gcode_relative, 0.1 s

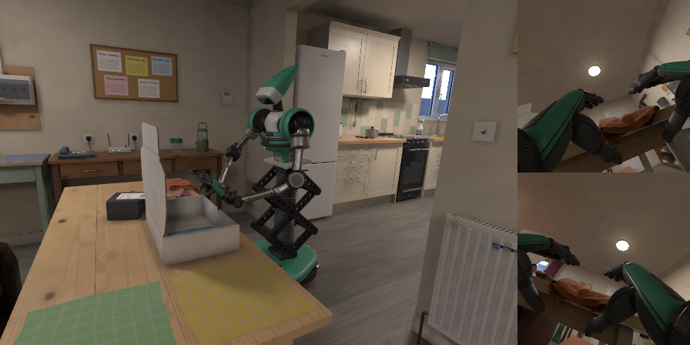R 559 -42 806, 87 47 -16, 18 0 98, 96, tips 15 -12 123, 21 104 125, 4 106 125, -13 107 122, -28 104 102. L 559 55 806, 87 -47 -15, -17 -1 -98, 96, tips 15 12 123, 21 -104 125, 4 -107 125, -12 -107 121, -28 -104 103. Base. Camera 975 1500 1205, -46 -86 -21, -88 46 3

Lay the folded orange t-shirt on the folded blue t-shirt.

T1 G91 G1 X6.8 Y-0.1 Z0.7
T2 G91 G1 X6.1 Y0.0 Z0.0
